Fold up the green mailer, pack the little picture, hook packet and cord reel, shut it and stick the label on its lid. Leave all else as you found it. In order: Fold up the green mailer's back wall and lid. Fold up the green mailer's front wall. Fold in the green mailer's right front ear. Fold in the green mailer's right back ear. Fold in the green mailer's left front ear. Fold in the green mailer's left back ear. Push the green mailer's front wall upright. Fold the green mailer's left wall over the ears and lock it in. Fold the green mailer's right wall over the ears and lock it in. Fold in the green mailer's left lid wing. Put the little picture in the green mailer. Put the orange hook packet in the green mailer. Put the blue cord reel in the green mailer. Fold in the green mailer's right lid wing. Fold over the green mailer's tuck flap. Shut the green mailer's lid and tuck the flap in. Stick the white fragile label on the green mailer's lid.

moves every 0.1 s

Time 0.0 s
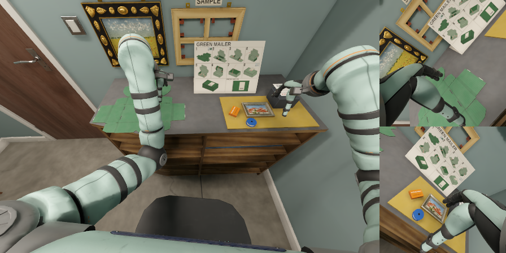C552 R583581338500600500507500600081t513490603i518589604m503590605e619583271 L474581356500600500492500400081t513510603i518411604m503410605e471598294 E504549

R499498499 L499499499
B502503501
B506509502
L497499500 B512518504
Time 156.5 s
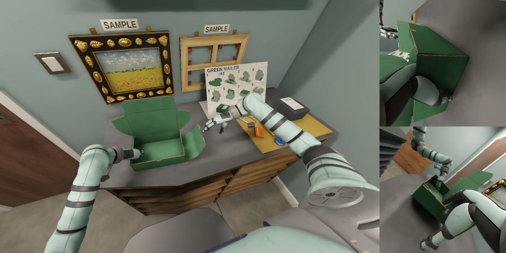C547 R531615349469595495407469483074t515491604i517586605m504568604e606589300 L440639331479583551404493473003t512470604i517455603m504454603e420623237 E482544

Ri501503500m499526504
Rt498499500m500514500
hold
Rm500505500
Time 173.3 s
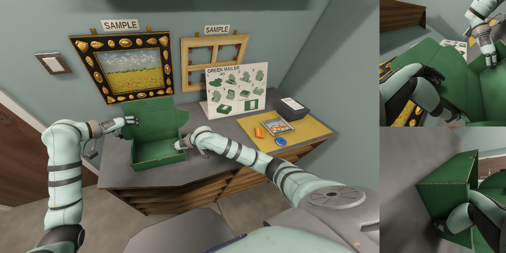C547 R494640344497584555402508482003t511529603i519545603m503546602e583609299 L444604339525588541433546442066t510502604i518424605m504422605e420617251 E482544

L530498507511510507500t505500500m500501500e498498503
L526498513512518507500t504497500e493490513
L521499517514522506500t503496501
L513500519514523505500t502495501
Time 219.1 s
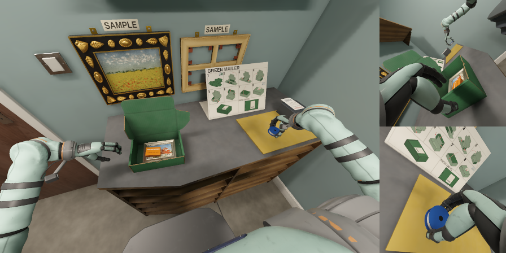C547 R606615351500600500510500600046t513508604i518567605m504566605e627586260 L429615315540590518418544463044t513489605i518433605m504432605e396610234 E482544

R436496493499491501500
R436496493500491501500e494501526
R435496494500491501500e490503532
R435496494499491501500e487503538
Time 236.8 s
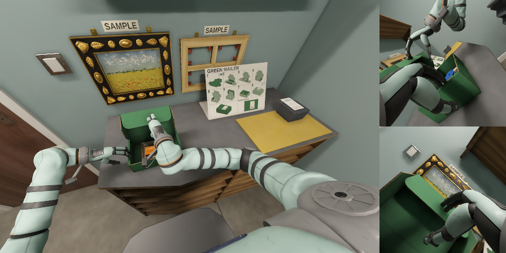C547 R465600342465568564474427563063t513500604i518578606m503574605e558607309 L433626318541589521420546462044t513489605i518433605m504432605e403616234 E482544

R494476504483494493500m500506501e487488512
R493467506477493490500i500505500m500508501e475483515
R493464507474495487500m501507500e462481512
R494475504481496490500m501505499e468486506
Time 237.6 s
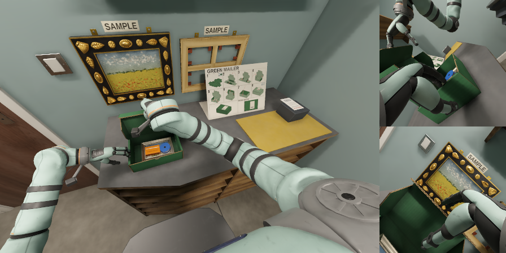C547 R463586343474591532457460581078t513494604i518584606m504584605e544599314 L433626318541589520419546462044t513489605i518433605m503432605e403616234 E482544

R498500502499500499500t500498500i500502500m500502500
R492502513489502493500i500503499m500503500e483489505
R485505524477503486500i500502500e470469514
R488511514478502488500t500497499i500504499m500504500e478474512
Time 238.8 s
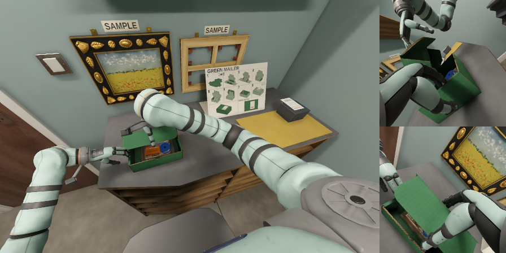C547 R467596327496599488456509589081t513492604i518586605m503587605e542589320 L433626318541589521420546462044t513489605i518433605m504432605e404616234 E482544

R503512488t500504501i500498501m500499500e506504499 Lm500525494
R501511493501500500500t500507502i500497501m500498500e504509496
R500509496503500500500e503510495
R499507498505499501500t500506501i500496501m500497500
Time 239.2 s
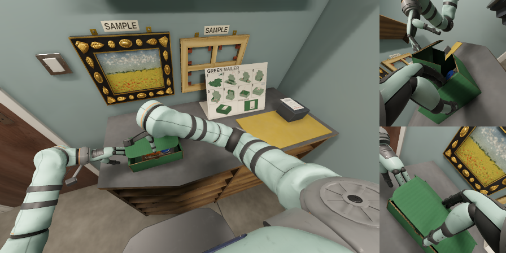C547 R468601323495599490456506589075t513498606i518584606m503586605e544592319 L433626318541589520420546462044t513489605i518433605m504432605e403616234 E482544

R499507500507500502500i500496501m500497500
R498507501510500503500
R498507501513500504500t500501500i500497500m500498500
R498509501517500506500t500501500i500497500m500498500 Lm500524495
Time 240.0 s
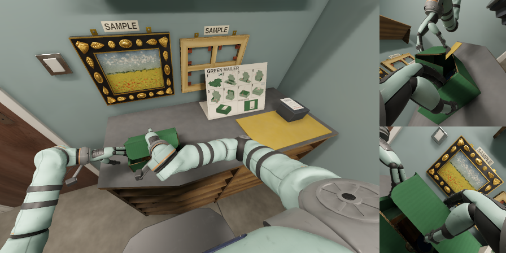C547 R467608325479590539459456580065t513502606i518579606m503581605e552599316 L433626318541589520419546462044t513489605i518433605m503432605e403616234 E482544

R497512503520499506500t500502500e509496504
R497510504517500505500t500502500i500498500e504496504
R497509504513500504500t500502500i500498500m500498500 Lm502524496
R497506504507500503500t500503500i500498500
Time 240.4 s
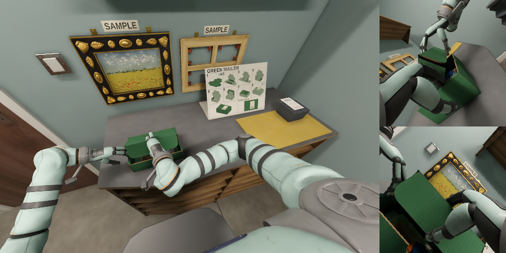C547 R466612326472577558463436567061t512504606i517577606m503579605e555598317 L433626318541589520419546462044t513489605i518433605m503432605e403616234 E482544

Rt500504500i500497500m500498500
R498500502501500500500t501503500m500498500
Rt501502500 Lm500524495
Ri500497500
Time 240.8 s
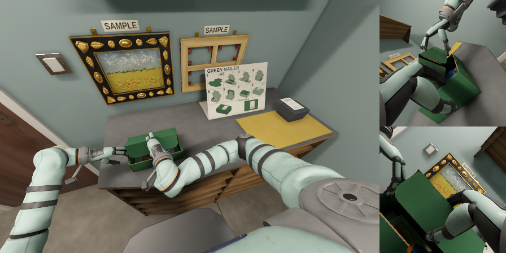C547 R466612326472576559463435566059t512506605i517576606m503577605e555598317 L433626318541589521420546462044t513489605i518433605m504432605e403616234 E482544

R498503504493500497500m500499500
R497505506485500495500t501502500m500499500
R497507506484500495500e499497502
R497508505487500496500t501503500i500496500m500499500e499496503
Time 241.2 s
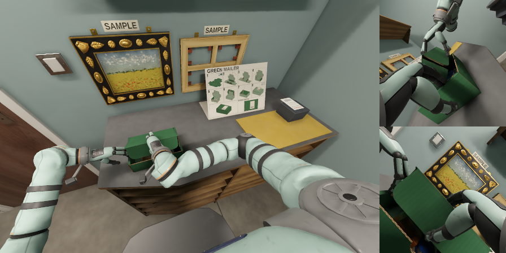C547 R466614327476586546460449576059t513505605i517577606m503577605e555597317 L433626318541589521419546462044t513489605i518433605m503432605e403616234 E482544

R498508504491500497500
R498508502494500497500t500504500
R499509501494500497500
R499509501493500498500t499503500
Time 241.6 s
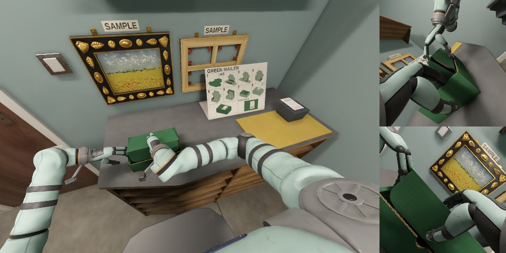C547 R466617327480592535458460582059t513505605i517577605m503577605e554597317 L433626318541589521420546462044t513489605i518433605m503431606e403616234 E482544

R499508502491500497500 L499510500
R499508501488500495500m500498500 L499506500
R499508500486500495500e497498501 L498502500m502525494
R500508499485500495500e498497502 L497499500m502524493
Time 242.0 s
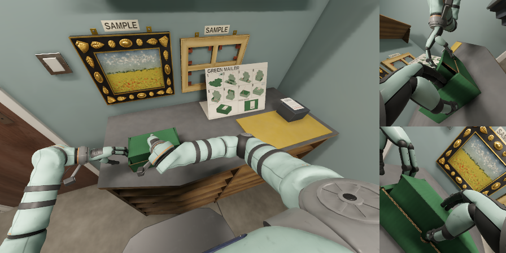C547 R466619326485597519457476587056t512507605i517575605m503577605e554597317 L433625317540590519419544462041t513489605i518433605m504438606e403615234 E482544

R500507499485500494500t500502500 L492495498m501522492
R500503499485500494500t501504499i500497500m500497500 L489488496m500498499
R501502498486500495500t500502499i500499500m500499500 L489484494m499485504
R501502499487500496500t500498500i500502500m500500501 L490483494m499482505
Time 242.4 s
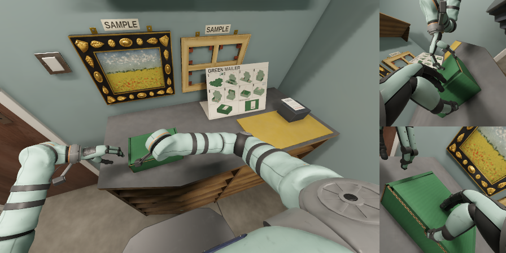C547 R467621324492600500456497590052t513509605i517572605m503576605e553596316 L429621315538591518418542461036t513489605i518433605m504447602e399612232 E482544

R501503500489500497500t500491500i500507500m500504501 L492484496m499485503
R501503500492500498500t500490500i500508500 L495487497
R501503500495500498500m501504500 L498492498
R501504500496500499500
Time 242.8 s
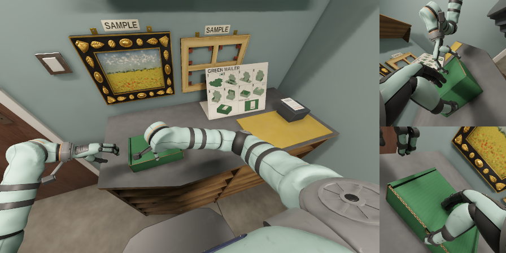C547 R467622325496599488456509589067t513500605i517580606m503578604e551594318 L426616315538591517418542461044t513489605i518433605m503433605e395609232 E482544

Rm501504501
hold
Rm500505502
hold
Rm500506502 L501499500
hold
Rm500507502 L501499501
L502499501
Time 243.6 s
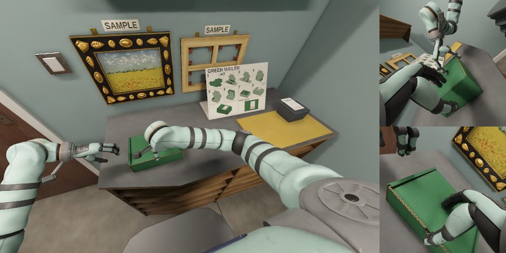C547 R467622325496599487456510589068t513499605i517580606m503578605e551594318 L426616315538591517418542461044t513489605i518433605m503433605e395609233 E482544

hold
Rm500508502
Rm500508501
Rm501509501
R501501500 L500498503499501502500t499494500i500504500m500505500
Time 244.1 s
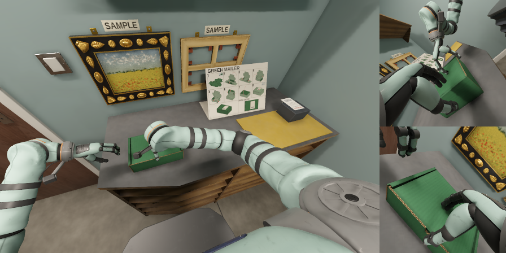C547 R467622325496599487456510589068t513499605i517580606m503579605e551594318 L426616315538591517418541461044t513489605i518433605m503433605e396609233 E482544

R501492500 L499497510498501505500t499488500i500510500m500510500
R507480504497500499500t500504500i500497500m500497500 L497496516497501507500t500487500i500512500m500512500
R525468514495502497500t500509500i500491500 L497495517497502508500t500488500i500512500m500512500
R543467522493503496500t500511500i500489500m499491499 L498494516497502508500t500498499i500502499m500501499
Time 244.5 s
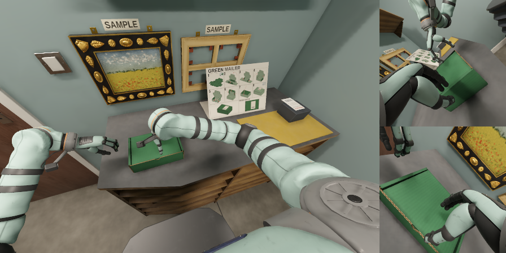C547 R475612328499598482458516589060t513504605i517575606m504578606e555589320 L425615321529595512413531461017t513475605i518445605m503446606e394604240 E482544

R556481527492503496500t500511500i500489500m500490500 L499494515498502508500t501487496i500508498m500504498e500487524
R562494529492504496500t500510500i500489500m500488500 L499494515498502509500t500498500i500504500m500504500e502487524
R563499530492504496500t500509500i500496500m500488500 L499494517497502509500i500502501m500504501
R562500530493504496500t500503500i500495500 L498495517497502508500t499502502i500501501m500503501
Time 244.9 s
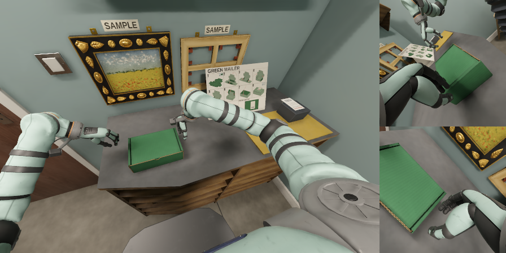C547 R500610341502595470464529589037t513515605i517564606m504565606e575583321 L423614329517598507409518463011t513472604i518449605m503449605e393598250 E482544

R561501530493504495500t500503500i500496500m500494500e541492489 L497496516497502508500t501491497i499507498m500503499
R561501530492504495500t500500499i500497500m500499500e535492488 L496495516497502509500t500499500i500501500m500501500
R561501530492503496500t500505499i500495499m500498499e531491489 L496495516497502509500
R561501529493503496500t499500500i500499500e525490490 L497495516497502508500
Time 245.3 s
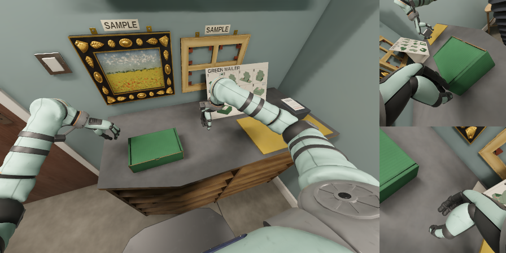C547 R524610352505591459470540586032t513517604i517561606m504562605e593579316 L421612335506600502406506466006t513469604i518451605m503450605e394591260 E482544

R561501529493504495500t500503499i500497499m500497499e519490492 L498495516498502508500
R561500530493504495500t500500501i500501500m500499500e513490495 L498495513498502507500
R560501529493504495500e507491499 L498498506
R560501529493503495500e502492502 L499498501
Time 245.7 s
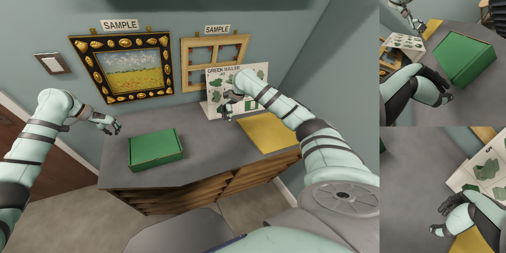C547 R554611367508585447479553582029t513518605i517560605m504561605e600575313 L420611341497600498405496468009t513471604i518450605m503450605e397585267 E482544

R560501529493503495500e495492506
R560501529493504495500e487491512
R560501530493504495500e478488518
R550501524494503495500t500500499e473487520
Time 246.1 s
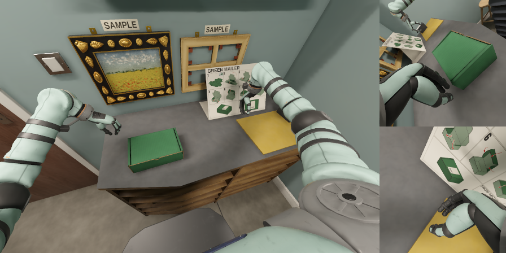C547 R581612380509577437486563576029t513518605i517560605m504561605e595570317 L420611341497600499405497468009t513471604i518450605m503450605e397585267 E482544

R525499511e481492513
R505498502
R499498498
hold
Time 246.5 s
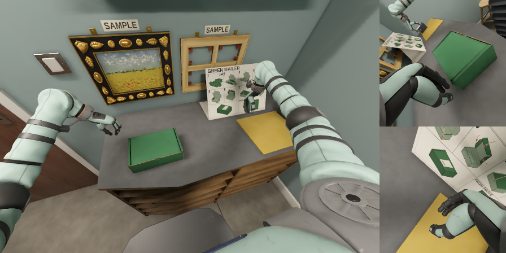C547 R585612382510576436488565575029t513518604i517560605m504561605e591568320 L420611341497600499405497468009t513471604i518450605m503450605e397585267 E482544

hold
hold
L499499499
L499499498
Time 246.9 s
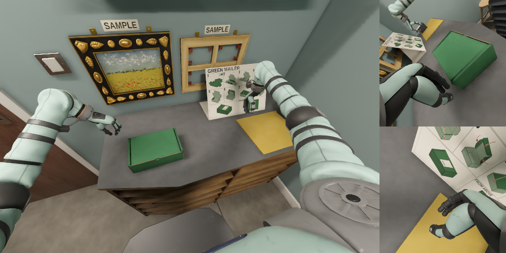C547 R585612382510576436488565575029t513518604i517560605m504561605e591568320 L419611341497600498405497468009t513471604i518450605m503450605e397585266 E482544

hold
hold
hold
B500499500
B499493501
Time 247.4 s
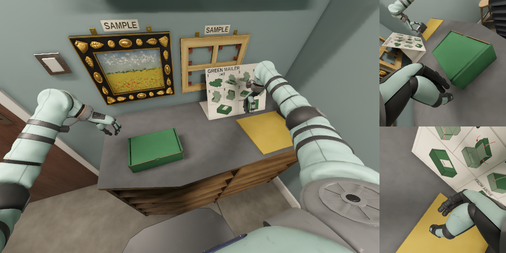C547 R585612382511576436488565575029t513518604i517560605m504561605e591568320 L420611341497600499405497468009t513471604i518450605m503450605e397585266 E482544

B499484504
B499475506
L505497500500500501500 B498467507
B497459509
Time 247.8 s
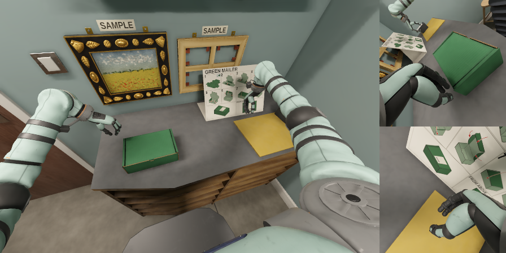C547 R585612382511576436488564575029t513518604i517560605m504561605e593568320 L420612341497600499405497468009t513471604i518450605m503450605e398585267 E482544

B497451511
B497445512
B496440513
B496436514
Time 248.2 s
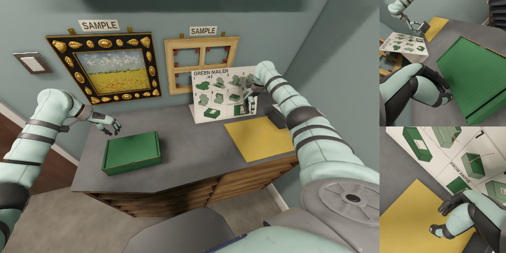C547 R585612382511576436488564576029t513518604i517560605m504561605e595568321 L420611341497600499405497468009t513471604i518450605m503450605e400585267 E482544

B496433514
B496432514
B496432515
B496433515
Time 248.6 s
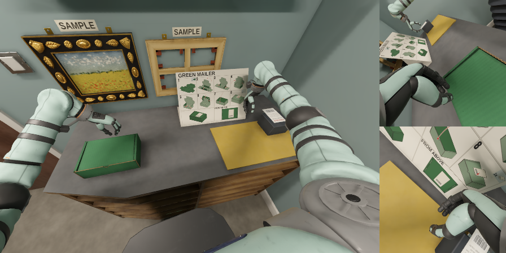C547 R585612382510576436488565575029t513518604i517560605m504561605e591568320 L419611341496600499405496468009t513471604i518450605m503450605e396585266 E482544

B496435514
B497439513
B497444512
B497450511
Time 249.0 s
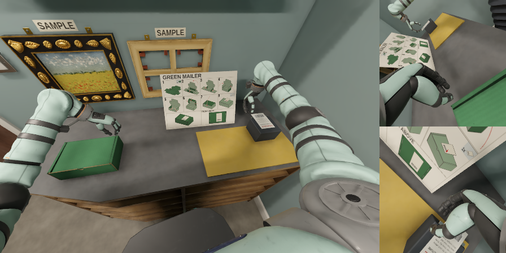C547 R584613382510576436488565575029t513518604i517560605m504561605e590568320 L419611341496600499405496468009t513471604i518450605m503450605e396585266 E482544

B497457510
B498465508
B498473506
B499481504
